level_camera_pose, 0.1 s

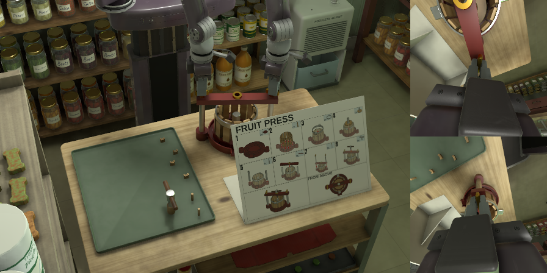R -6 1087 1337, -1 100 -1, -11 1 99, 9. L 222 1089 1342, 1 100 0, 35 0 94, 9. Base. Camera 2173, 0 69 72, 100 -1 0
R499772584499600499489501599009 L556772585501600500535500594009 B500500500

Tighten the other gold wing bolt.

R498772584500600500536500593001 L555772585500600499573500568000
